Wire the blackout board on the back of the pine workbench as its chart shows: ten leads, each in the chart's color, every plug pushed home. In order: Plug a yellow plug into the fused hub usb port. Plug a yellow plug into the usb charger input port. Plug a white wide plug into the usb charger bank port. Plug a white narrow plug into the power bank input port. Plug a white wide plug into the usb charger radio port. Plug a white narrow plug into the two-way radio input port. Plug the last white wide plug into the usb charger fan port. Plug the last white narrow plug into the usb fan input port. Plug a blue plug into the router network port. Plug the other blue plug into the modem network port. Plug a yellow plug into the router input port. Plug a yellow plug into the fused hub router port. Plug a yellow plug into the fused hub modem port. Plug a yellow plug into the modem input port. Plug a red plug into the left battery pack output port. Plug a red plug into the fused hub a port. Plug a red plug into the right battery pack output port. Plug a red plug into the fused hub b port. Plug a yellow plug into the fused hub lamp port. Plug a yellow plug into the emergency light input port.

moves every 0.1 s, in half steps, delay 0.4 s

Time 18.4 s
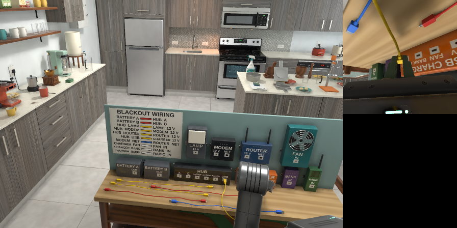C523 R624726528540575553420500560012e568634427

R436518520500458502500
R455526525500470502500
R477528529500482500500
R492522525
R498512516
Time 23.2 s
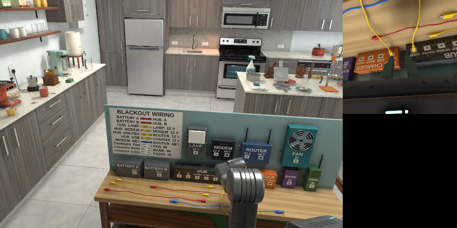C523 R583712523518579558404500529025e557626407

R432452429495516505500
R432452431495516505500
R434452431493518503500
R435456436493518503500
R440460441493514504500
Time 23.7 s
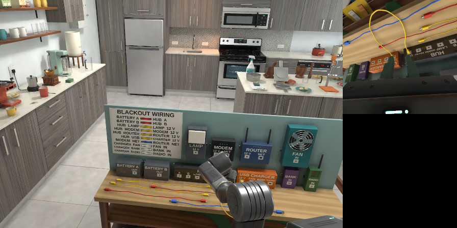C523 R564698502526583549411500546025e556624384

R455468455495510505500
R472480471497508503500
R485492486498504501500
hold
hold
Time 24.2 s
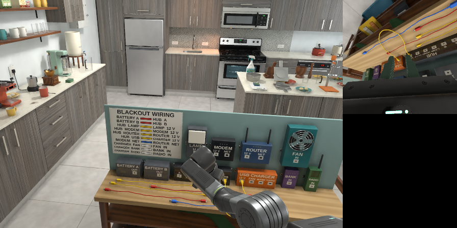C523 R547686485530586542419500559025e561624375

hold
hold
hold
R500502502
hold
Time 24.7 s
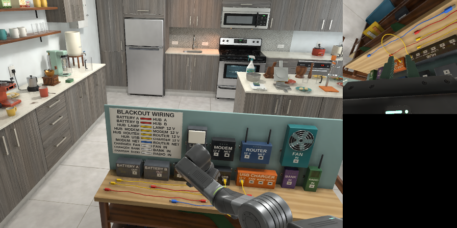C523 R545684482531586540421500561025e561624375

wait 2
B501501500
B503504500
B506508500
B510512500
B514516500
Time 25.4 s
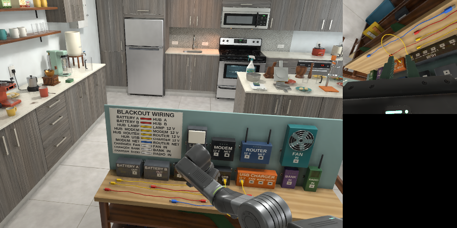C523 R545684482531586540421500561025e561624375

B517520500
B520524500
B524528500
B527532500
B530535499
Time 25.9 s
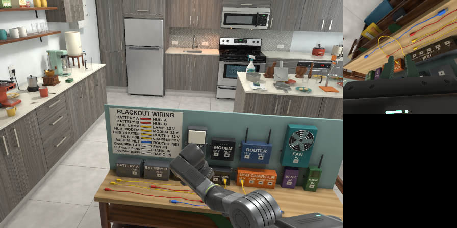C523 R536684485531586540421500561025e552624378

B532538499
B535541500
B537544500
B539547500
B541549500
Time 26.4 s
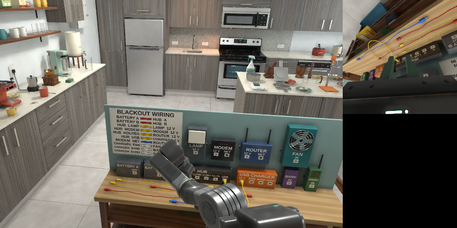C523 R514684492531586540421500561025e530624385

B543551500
B545553500
B546554499
B547555499
B548557500
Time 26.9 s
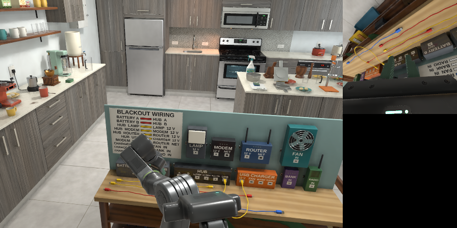C523 R483684502531586540421500561025e499624395

B548558500
B549558500
B549557500
B548557500
B548557499
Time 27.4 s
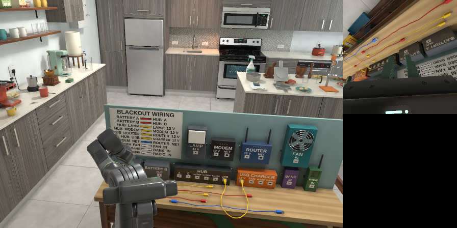C523 R445684514531586540421500561025e461624407

B547556499
B546555500
B545553500
B544552500
B542550500
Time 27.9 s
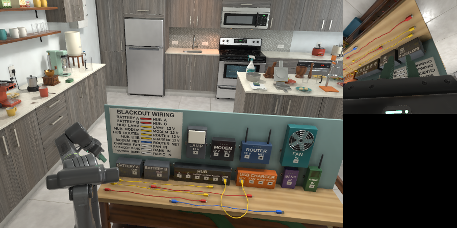C523 R411684525531586540421500561025e430624417

B540547500
B537544499
B535542499
B533539500
B530536500
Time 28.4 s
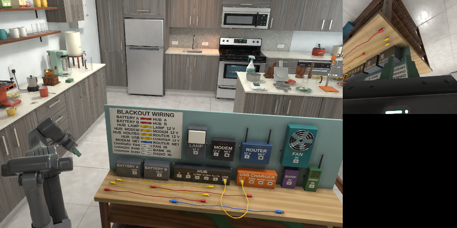C523 R376684537531586540421500561025e395624428

B527532500
B524529500
B521525500
B518521500
B515517500
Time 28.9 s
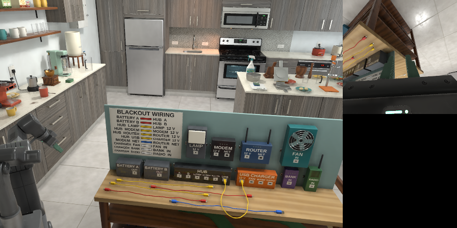C523 R348684546531586540421500561025e364624438

B511513500
B507509500
B504504500
hold
hold
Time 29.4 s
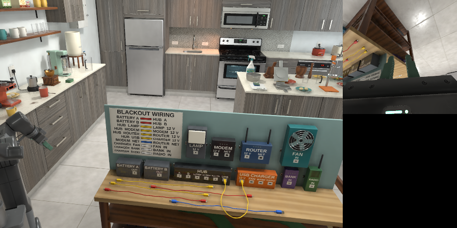C523 R334684550531586540421500561025e350624443

hold
hold
hold
B506502500
B515505500
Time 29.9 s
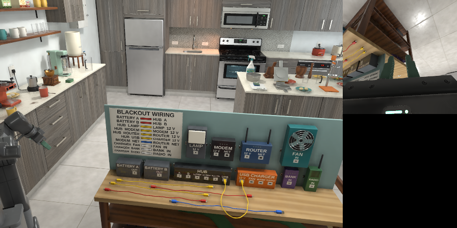C523 R333684551531586540421500561025e349624443

B527509501
B537512501
B546515501
B553517501
B559519501
B562520501
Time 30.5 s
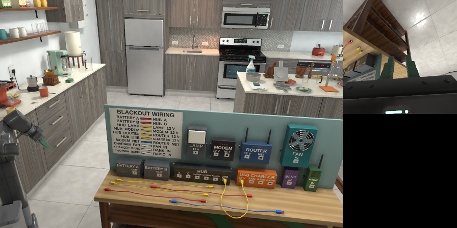C523 R326684559531586540421500561025e342624451

B564521501
B563520501
B560519501
B556518502
B550517502
